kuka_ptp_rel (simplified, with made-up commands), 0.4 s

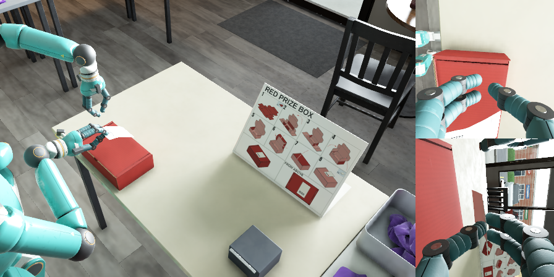R joints 38 14 -54 125 145 92 -122, 467 -11 972, 96 2 -27, 27 -1 96, 0, tips 0 -5 145, 12 8 146, -12 8 146. L joints 108 46 -94 81 -72 76 55, 528 103 972, -1 -4 -100, 100 2 -1, 7, tips 0 13 146, 12 -12 146, -12 -12 146. Torso joints 475. Base. Camera 67 -922 1913, 50 49 -72, 71 -70 2

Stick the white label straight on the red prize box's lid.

R: PTP_REL {A1 0.22, A2 -0.47, A3 -0.16, A4 -0.37, A5 -0.18, A6 0.17, A7 -0.03}
L: PTP_REL {A1 -0.02, A2 0.06, A3 0.01, A4 0.02, A5 0.00, A6 -0.02, A7 -0.04}
